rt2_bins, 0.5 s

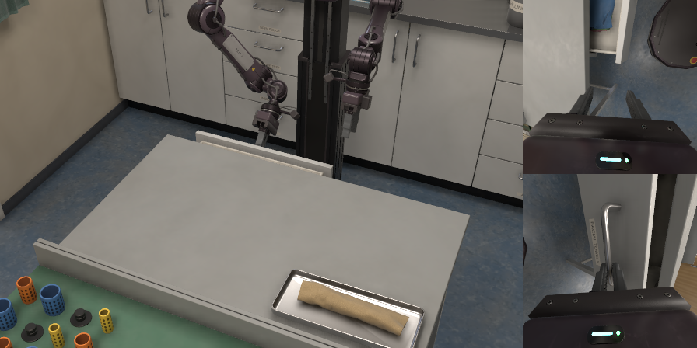R 308 -67 759, 75 0 -66, 66 0 75, 10. L 329 240 937, 31 0 -95, -95 0 -31, 61. Base. Camera 1916 694 2069, -71 -33 -62, -41 91 -1

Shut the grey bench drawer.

0 158 128 127 129 111 127 255 128 128 128 128 128 128 114 128 128 128
